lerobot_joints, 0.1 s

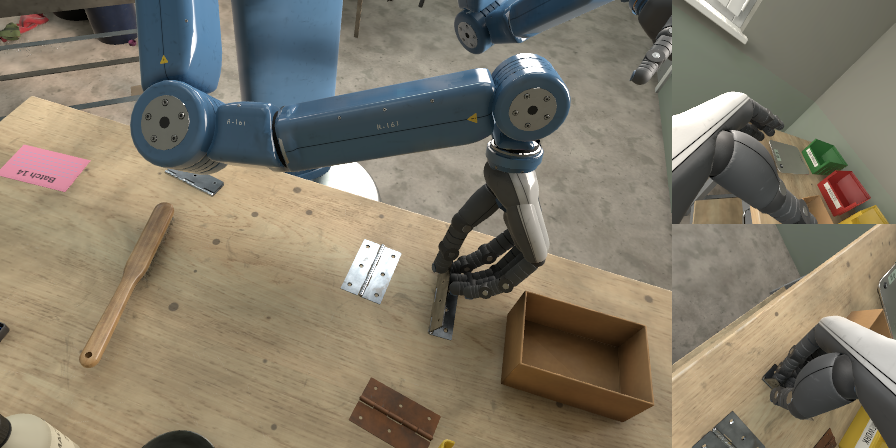R joints 50 19 -56 98 35 -104 -7, 705 -81 28, -3 -58 -81, 55 67 -50, 1, tips 21 53 177, 30 76 178, 5 75 177, -18 72 173, -39 75 155. L joints 3 19 7 134 25 -56 83, 707 262 256, 65 -72 -24, -75 -66 -1, 136, tips 21 15 175, 30 -148 177, 6 -149 178, -18 -150 173, -40 -147 146. Torso joints 448. Camera 967 -446 631, -53 32 -79, 44 90 7
{"right_j1.pos": 50.1, "right_j2.pos": 19.0, "right_j3.pos": -55.5, "right_j4.pos": 98.0, "right_j5.pos": 35.1, "right_j6.pos": -103.5, "right_j7.pos": -6.6, "right_grip.pos": 0, "right_thumb_x.pos": 21.4, "right_thumb_y.pos": 53.4, "right_thumb_z.pos": 177.0, "right_index_x.pos": 29.7, "right_index_y.pos": 75.5, "right_index_z.pos": 178.1, "right_middle_x.pos": 5.3, "right_middle_y.pos": 75.0, "right_middle_z.pos": 177.2, "right_ring_x.pos": -18.0, "right_ring_y.pos": 71.6, "right_ring_z.pos": 172.9, "right_little_x.pos": -39.1, "right_little_y.pos": 75.0, "right_little_z.pos": 155.2, "left_j1.pos": 3.0, "left_j2.pos": 19.4, "left_j3.pos": 6.8, "left_j4.pos": 133.8, "left_j5.pos": 25.4, "left_j6.pos": -56.5, "left_j7.pos": 82.8, "left_grip.pos": 100, "left_thumb_x.pos": 21.3, "left_thumb_y.pos": 15.4, "left_thumb_z.pos": 175.3, "left_index_x.pos": 29.9, "left_index_y.pos": -148.4, "left_index_z.pos": 177.0, "left_middle_x.pos": 5.7, "left_middle_y.pos": -149.0, "left_middle_z.pos": 177.9, "left_ring_x.pos": -17.8, "left_ring_y.pos": -149.9, "left_ring_z.pos": 172.6, "left_little_x.pos": -39.9, "left_little_y.pos": -147.1, "left_little_z.pos": 145.8, "t1.pos": 447.6}

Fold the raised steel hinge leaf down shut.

{"right_j1.pos": 50.0, "right_j2.pos": 19.0, "right_j3.pos": -55.5, "right_j4.pos": 98.0, "right_j5.pos": 35.1, "right_j6.pos": -103.4, "right_j7.pos": -6.6, "right_grip.pos": 5, "right_thumb_x.pos": 21.4, "right_thumb_y.pos": 50.6, "right_thumb_z.pos": 176.9, "right_index_x.pos": 29.7, "right_index_y.pos": 80.5, "right_index_z.pos": 179.0, "right_middle_x.pos": 5.4, "right_middle_y.pos": 77.7, "right_middle_z.pos": 177.2, "right_ring_x.pos": -18.0, "right_ring_y.pos": 73.9, "right_ring_z.pos": 172.9, "right_little_x.pos": -39.1, "right_little_y.pos": 78.2, "right_little_z.pos": 155.2, "left_j1.pos": 3.0, "left_j2.pos": 19.4, "left_j3.pos": 6.8, "left_j4.pos": 133.8, "left_j5.pos": 25.4, "left_j6.pos": -56.4, "left_j7.pos": 82.8, "left_grip.pos": 100, "left_thumb_x.pos": 21.3, "left_thumb_y.pos": 15.4, "left_thumb_z.pos": 175.3, "left_index_x.pos": 29.9, "left_index_y.pos": -148.4, "left_index_z.pos": 177.0, "left_middle_x.pos": 5.7, "left_middle_y.pos": -149.0, "left_middle_z.pos": 177.9, "left_ring_x.pos": -17.8, "left_ring_y.pos": -149.9, "left_ring_z.pos": 172.6, "left_little_x.pos": -39.9, "left_little_y.pos": -147.1, "left_little_z.pos": 145.8, "t1.pos": 447.6}
